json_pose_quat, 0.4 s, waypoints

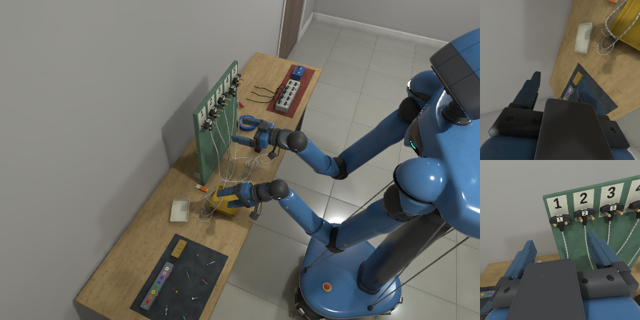R 662 68 1175, 99 1 -14, 1 -100 0, 94. L 632 270 991, 83 22 -51, -50 -11 -86, 68. Base. Camera 343 864 2044, 23 -59 -78, -92 -40 3
{"right": {"position": [0.662, 0.068, 1.175], "rotation": [0.003, -0.754, -0.003, -0.657], "gripper": 0.094}, "left": {"position": [0.632, 0.270, 0.991], "rotation": [0.394, -0.682, 0.538, -0.300], "gripper": 0.068}, "base": [0.000, 0.000, 0.000]}

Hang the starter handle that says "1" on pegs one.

{"done": true}
